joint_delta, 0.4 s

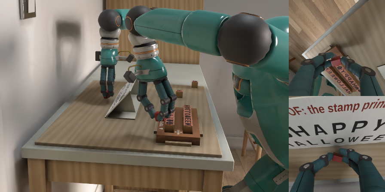R joints 123 56 -77 89 99 -91 -19, 566 -116 47, 0 1 -100, 19 98 0, 16, tips 0 -17 145, 12 14 146, -12 19 147. L joints 126 77 -80 110 -65 98 13, 441 214 81, -22 4 -97, 63 -76 -17, 18, tips 0 18 145, 12 -16 146, -12 -18 146. Torso joints 318. Base. Camera 559 1097 382, -9 -96 -28, -100 8 3

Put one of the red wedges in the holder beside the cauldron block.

R500500500500500500500485t500502499i500500500m500496499 L508507473520534505716497t500498499i500500500m500503499 B500500500
